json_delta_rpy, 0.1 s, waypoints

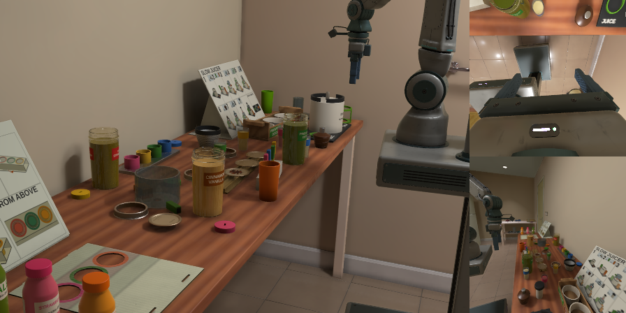R 289 -206 294, 0 0 -100, 0 -100 0, 110. Base. Camera 114 1772 569, 28 -92 -28, -96 -29 3

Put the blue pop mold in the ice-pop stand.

{"arm": {"position": {"x": 1.1, "y": -0.1, "z": -0.2}, "rotation": {"roll": 0.0, "pitch": 0.1, "yaw": 0.0}}, "base": {"forward": 51.8, "left": -0.3, "turn_left": -0.9}}
